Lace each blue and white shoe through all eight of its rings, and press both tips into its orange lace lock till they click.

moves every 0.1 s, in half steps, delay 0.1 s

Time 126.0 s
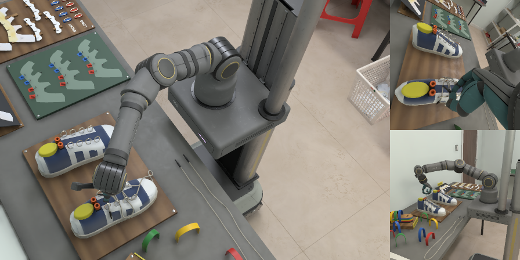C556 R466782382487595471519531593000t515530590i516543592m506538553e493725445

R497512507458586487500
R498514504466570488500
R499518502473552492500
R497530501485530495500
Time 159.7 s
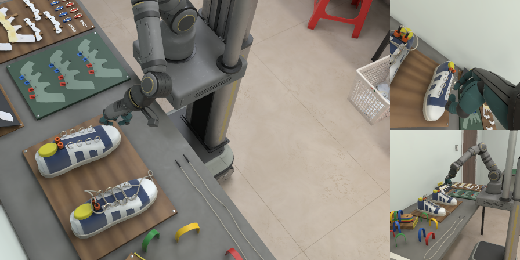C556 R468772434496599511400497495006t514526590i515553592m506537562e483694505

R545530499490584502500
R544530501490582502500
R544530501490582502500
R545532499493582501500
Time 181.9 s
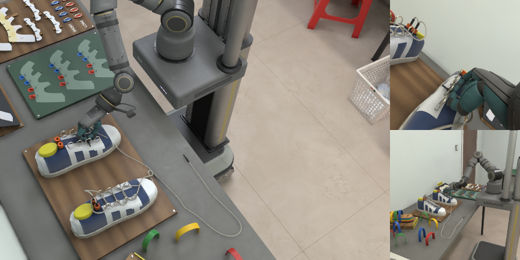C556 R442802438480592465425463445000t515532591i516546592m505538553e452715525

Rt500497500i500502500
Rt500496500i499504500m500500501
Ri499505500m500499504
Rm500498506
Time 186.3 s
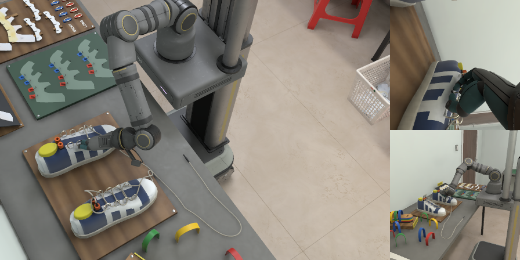C556 R444803434451576543414464465001t514529591i515550592m505536562e467727484

Rt500503500i501495500
Rt500503500i500495500
R496502503t500503500
Rt500501498i500498498
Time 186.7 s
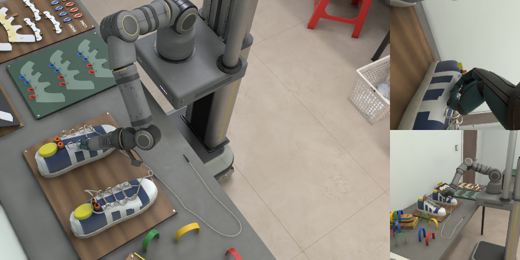C556 R444803434451576543414464464000t514532591i516544593m505536562e467727484

Rt501504496i501496496m500500498
Rt502507495i502493495m500500497
hold
R501504498504494500500m500500497
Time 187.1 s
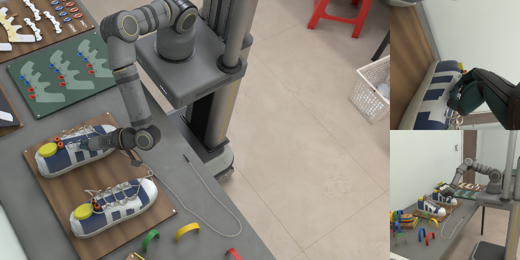C556 R444803434451576543414464464000t515532590i517544592m505536561e467727484

R506508492509488500500m500500497
R510512487512482499500
R510514487514480498500t501505498i497495497m500500497
R509518491513480500500t501503499i497497498
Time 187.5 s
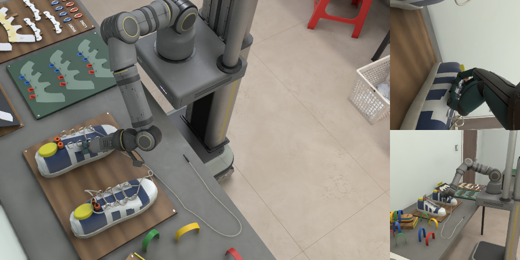C556 R445804433448574543416466458000t515533590i520544592m505536557e467728483

R505520494512482499500t501502499i498497498
R504514497507488499500t500501499i501499499m500500501
Rt500500499i503500500
Rt500499499i503501500
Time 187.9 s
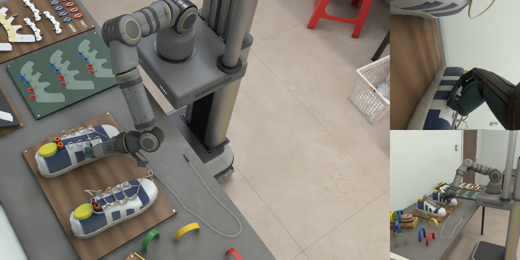C556 R446807432444571543421469447000t515532591i517544592m505536556e468728482

Rt500498500i502502500
Rt500494500i500508500m500500503
Rt500496501i498507500m500500504
Ri497506500m500500504
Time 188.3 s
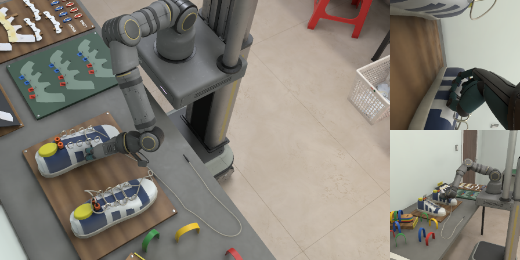C556 R446807431444571543421470447000t515530590i520546592m505536557e468728482

Rm500500503
Ri497501500
R500498500
R504490495
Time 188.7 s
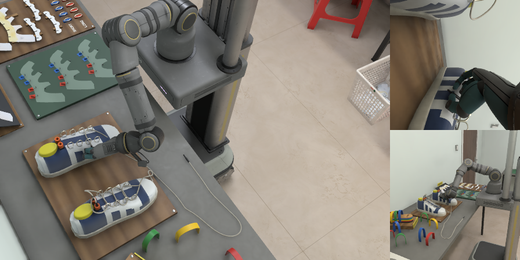C556 R446807431444571543421470447004t514527591i517552592m505536562e468728482

R510480493
R505470503e498484510
R498466514e492478518
R492474516
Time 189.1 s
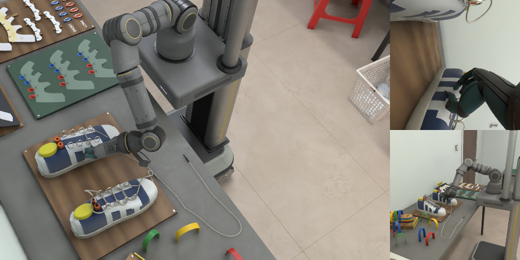C556 R447805431444571543421470446004t514527591i515552592m505536562e469727482

hold
hold
hold
hold
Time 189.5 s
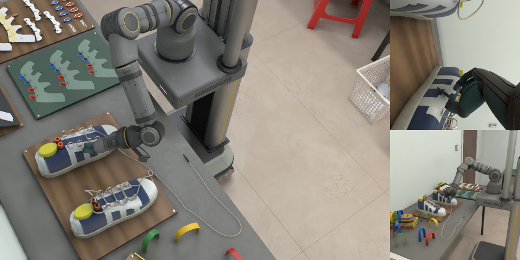C556 R447802432444571543421470447004t514527591i515552592m505536562e467725484

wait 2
R493508506500488491500
R489518508501478483500
R486520511501478483500
R489516510t500503500i500497500
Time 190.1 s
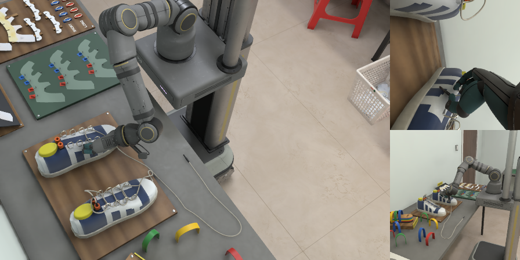C556 R445804433445574539424474441004t515527591i515552592m505536562e466723486

R493510506t500505500i500495500
Ri500495500
Ri500495500
Rt501502500i501495500
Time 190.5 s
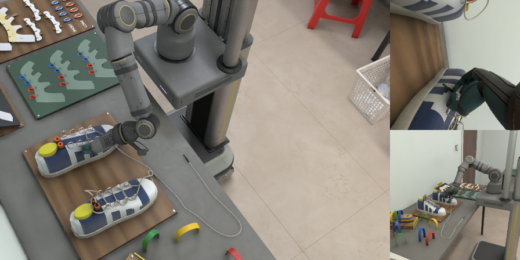C556 R445805434446575537425477438000t514531590i515548592m505536562e464722488

Rt500503500i500499500
Rt501500499i501498499
Rt501503497i501496497m500500498
R496500503499502497500t501505496i501494496m500500497
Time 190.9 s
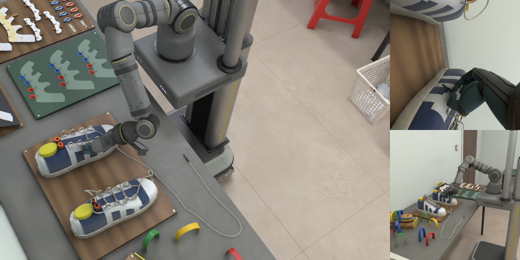C556 R445805434446575537425477438000t514532590i516546592m505536562e464722488

R503492495489504490500t501505497
R509482485480508482500t501505498i501495498m500500497
R519470474468506474500m500500497
R526464464460500468500
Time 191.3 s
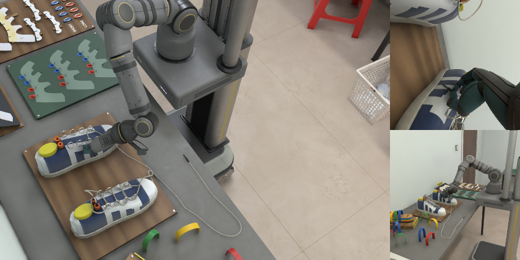C556 R446804432452581533422477442000t515532589i516545591m505536558e464721490

R532456451450494465500t501506498i501494497m500500497e482472549
R537452440445488467500e482478549
R542448429449488472500
R547448423456488477500m500501498
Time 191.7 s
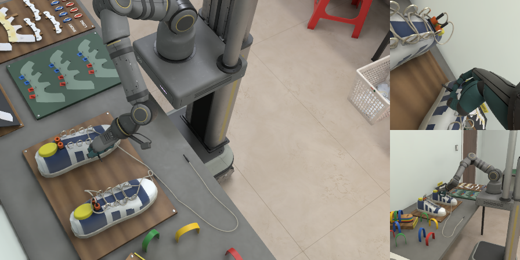C556 R452797422469595506419477445000t515532590i517545591m505536555e461717497

R554446413466490482500
R562446405474492485500e515510467
R566448401480494491500e524518449
R566450401486496493500e532522442
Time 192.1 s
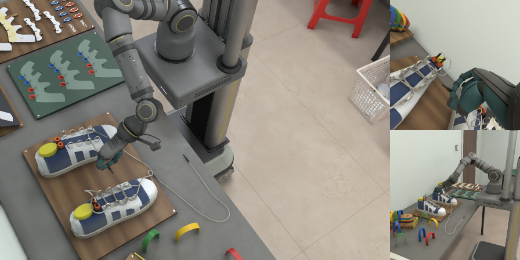C556 R463788407480597486420475446000t515532590i518545591m505537553e462716496

R561454407491496496500e539520441
R556456418495498497500e542520443
R545464433
R536470446
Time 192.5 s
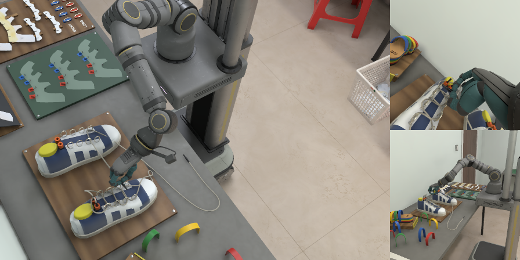C556 R473780391482596480420474446000t515532590i518545591m505537553e468720486

R522482466
hold
hold
hold
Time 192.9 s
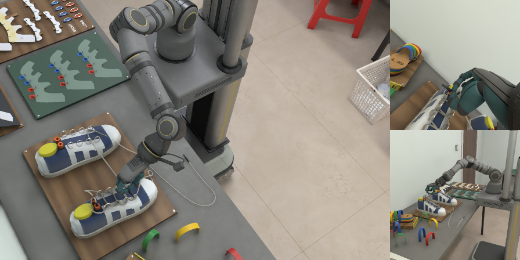C556 R478777385482596480420474446000t515532590i518545591m505537553e474722481

Rt501507497i499494497m500501499
hold
hold
hold
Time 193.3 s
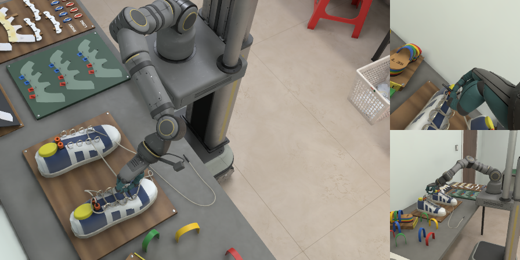C556 R478777385482596480420474446000t515533590i516545592m505538552e474722481

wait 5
R491494524496520498500
R482492549492542498500
R474488574488566497500
R470488588487578499500
R467488595486586498500
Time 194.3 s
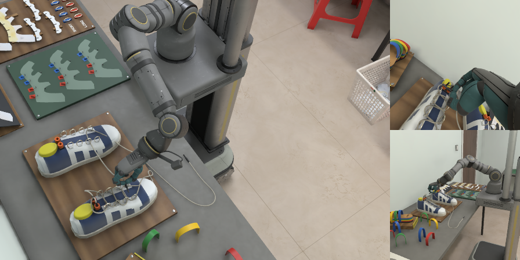C556 R475776391479596480411473463000t515533590i516545592m505538552e474720482

R465490594486590498500
R463494589486588491500e513484501
R463498580486586487500e520474505
R464502572484582482500e515474509
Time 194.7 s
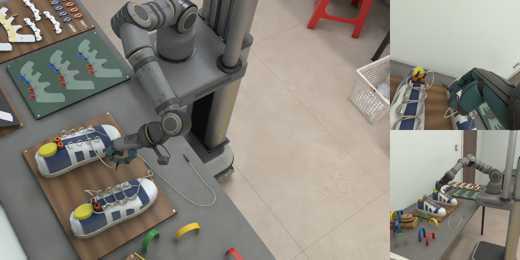C556 R469775407473595484404475514000t515533590i516545592m505538552e475718482

R464506567483580479500e492492512
R464510563483578479500e474508514
R462514562484576477500
R464516558483576479500
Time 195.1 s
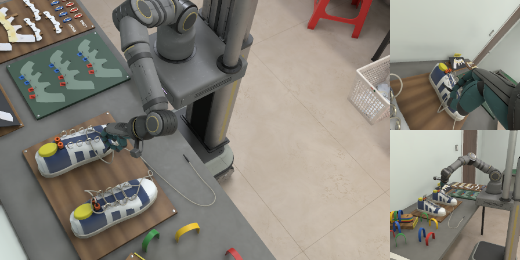C556 R464776417476596487417487554000t515533590i516545592m505538552e475715484

R466518555482576478500
R466516548482576478500
R464516543480576477500
R459514536477574478500
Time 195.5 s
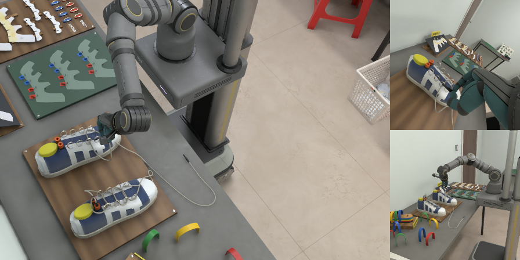C556 R458779427483598485454505588000t515533590i516545592m505538552e468717488

R451514528476574480500
R445514518474574479500
R441516512476574480500
R445516509474574479500
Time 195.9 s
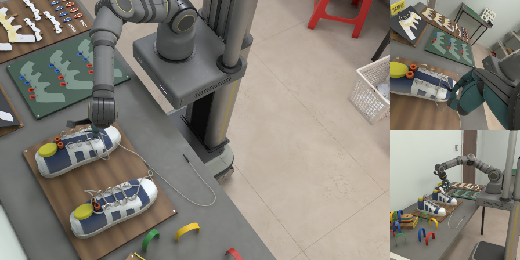C556 R450782432488597478498521598000t515533590i516545592m505538552e462719494

R451516510474574479500
R462518511472580480500
R471518511472584480500
R480520510475578482500
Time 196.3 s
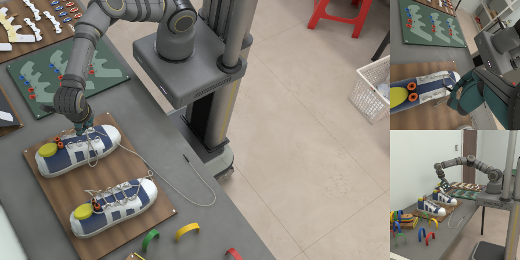C556 R442784433488595471538532587000t515533590i516545592m505538552e456722500

R485522508478564485500e471512553
R489534504486540491500e479518535
R494542499
R496534498
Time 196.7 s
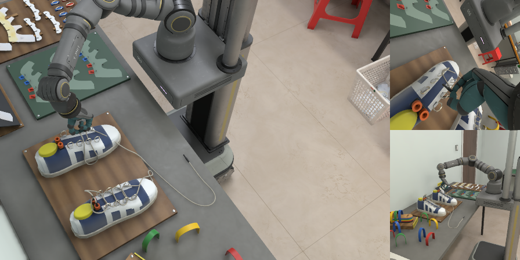C556 R438789434482591463576537554000t515533590i516545592m505538552e451724509

R498518499
hold
hold
hold
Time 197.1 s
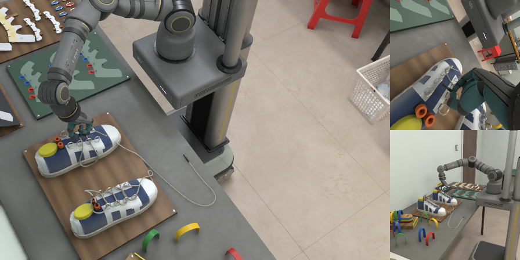C556 R438793434482591463577537553000t515533590i516545592m505538552e450726509

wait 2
R496510503504504502500
R492520503508508506500
R487522509515510509500
R484518515519510511500
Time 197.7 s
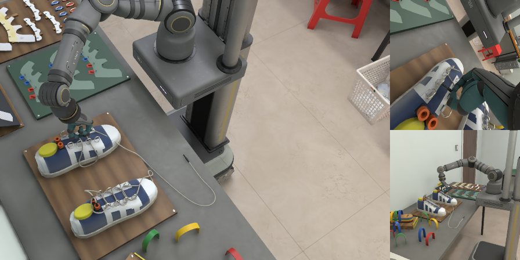C556 R437795434479592466577537552000t515533590i516545592m505538552e450727508

R484514519519510511500
R485512517518510513500
R487512514516508512500
R490510511515506511500t501505497i501495497
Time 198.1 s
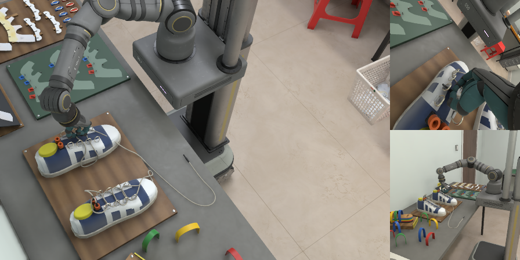C556 R434798437471593478578537551000t515533590i516545592m505538552e451727505

Rt500502499i500498499
Rt500499500i500501500
Rt500499500
Rt500498500i500502500
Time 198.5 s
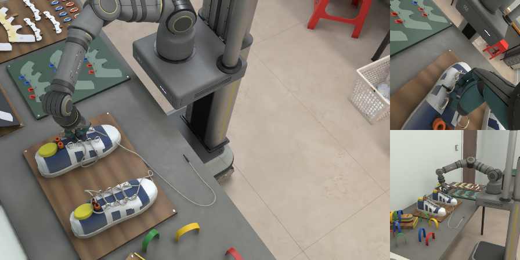C556 R433799438467593483577537551000t515532591i516546592m505538552e452727503

Rt500497500i500503500
Rt500495500i499506500m500499501
Rt500496500m500499505
Rt500498500m500498506
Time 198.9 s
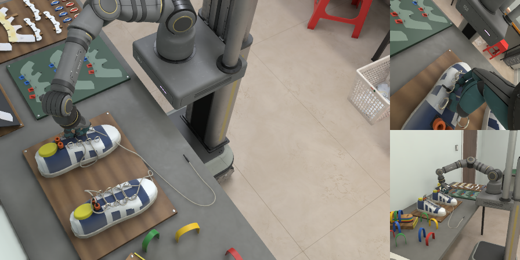C556 R433799438467593483577537551003t515528591i515550592m506538553e452727503

Ri500501500m500499506
R499496502m500500505
R506484505499500497500m500500504
R511470510492496494500
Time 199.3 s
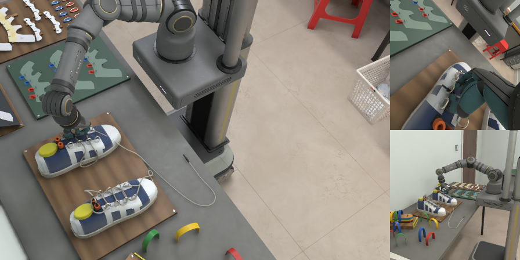C556 R433799438467593483577537551004t514527591i515552592m506536559e452727503

R510464516472486480500
R504466524449474467500
R490478531436468457500
R479492535433466455500
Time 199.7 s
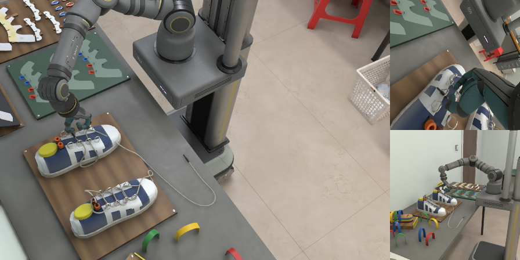C556 R435794440477592469577536552004t514527591i515552592m506536562e450724511

R473514529439470460500
R471528524449476467500
R478526514465486479500
hold
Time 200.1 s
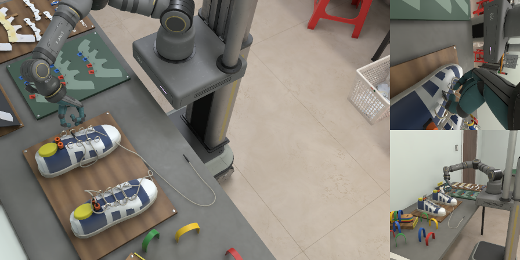C556 R432795444510574434577537552004t514527591i515552592m506536562e444733528

hold
hold
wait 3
R496508494504492502500
R495518487505484503500
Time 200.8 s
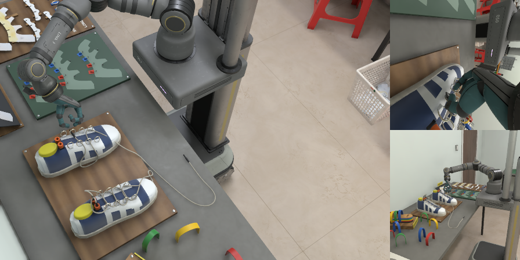C556 R431796445512571431577537552004t514527591i515552592m506536562e443737530

R497522483
R501518485504492502500
R502510492
hold
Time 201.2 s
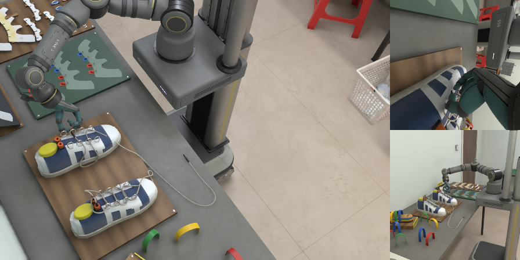C556 R430799442517573433573536558004t514527591i515552592m506536562e443739524

hold
Rt500502500i500497500
Rt500504500i500494500
Rt500504500i501494500
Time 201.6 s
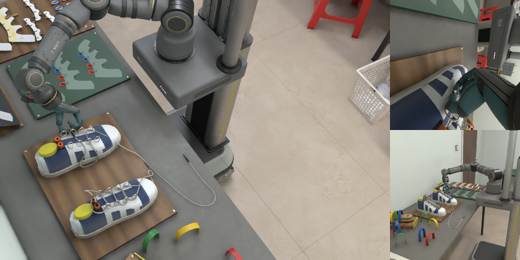C556 R431800442516573434573536558004t515527591i515552592m506536562e443740523

Rt500504500i501494500
Rt500503500i501494499
Rt500503500
Rt500500499i500498499
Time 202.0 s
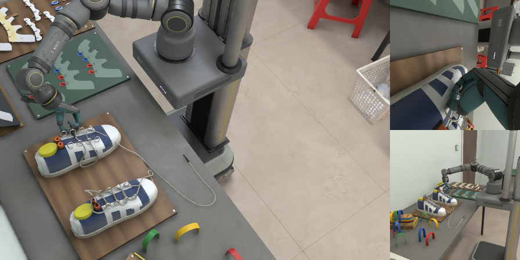C556 R431800442516573434573536558000t514531591i516545593m506536562e443740523

Rt501503497i501496497m500500499
Rt501506496i501494496m500500497
Ri501494496
Rt501507497i501494496m500500497
